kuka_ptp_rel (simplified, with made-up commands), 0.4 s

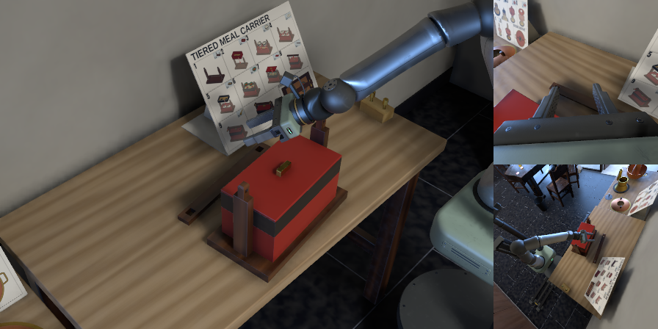R joints -26 22 30 104 83 -18 95, 496 492 993, 65 54 -53, 64 -77 0, 56. Torso joints 384. Base. Camera -253 1242 1849, 53 -52 -67, -69 -72 1

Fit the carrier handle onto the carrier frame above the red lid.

PTP_REL {A1 10.67, A2 11.14, A3 2.11, A4 -9.23, A5 -17.26, A6 26.63, A7 -7.18}
